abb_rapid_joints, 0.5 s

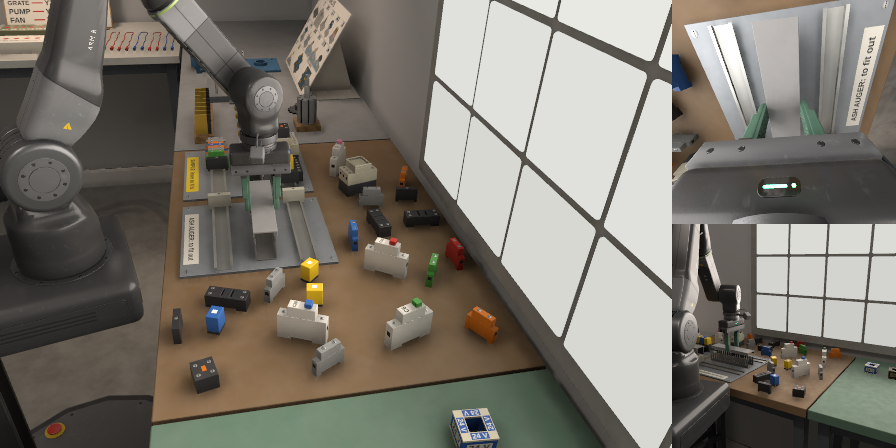R joints -8 32 111 0 38 -66, 429 -11 927, 0 0 -100, -96 27 0, 44. Torso joints 493. Base. Camera 135 -936 1494, 37 76 -54, 90 -43 3
MoveAbsJ [-8.5,31.6,110.8,-0.3,37.8,-65.7], vmax, fine, tool0;
g_MoveTo 44.0;
Set_torso [492.7];
Set_base [0.0,0.0,0.0];

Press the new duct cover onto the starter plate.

MoveAbsJ [-9.1,32.2,111.2,0.3,36.7,-67.2], vmax, fine, tool0;
g_MoveTo 34.1;
Set_base [-0.1,-0.1,0.0];
